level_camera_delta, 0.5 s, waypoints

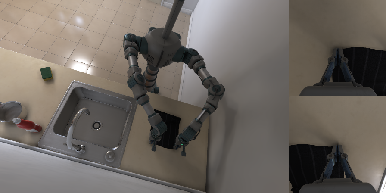R 231 1059 138, -3 97 -24, -98 2 19, 2. L 408 1058 104, -6 96 -29, -98 0 21, 1. Base. Camera 1076, 16 90 41, 99 -17 0

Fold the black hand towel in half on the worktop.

R500486502497501498498 L498482502498501497499 B500500500
